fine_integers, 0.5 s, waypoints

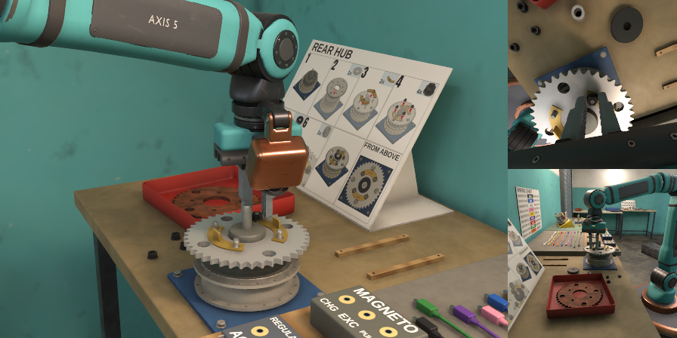R 563 203 106, -1 0 -100, 98 -19 0, 18. Base. Camera 180 -513 438, 44 84 -32, 89 -46 0
56255,20298,10615,-24217,-20000,95,1829,0,0,0

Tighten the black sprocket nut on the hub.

56239,20291,10673,-7939,-30455,7,1829,-8,-11,0
